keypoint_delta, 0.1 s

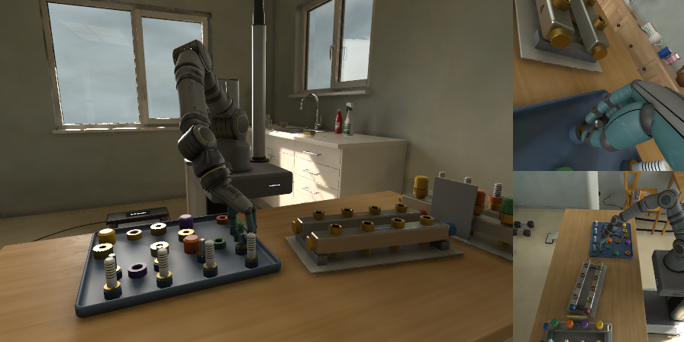R -32 266 578, 0 100 0, 79 0 -62, 8, tips 13 30 105, 20 50 105, 5 50 105. Base. Camera 307, 0 21 98, 100 0 0

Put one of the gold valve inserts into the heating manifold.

R500500500504500497497500503t500500499i500498500m500495500 B500500500
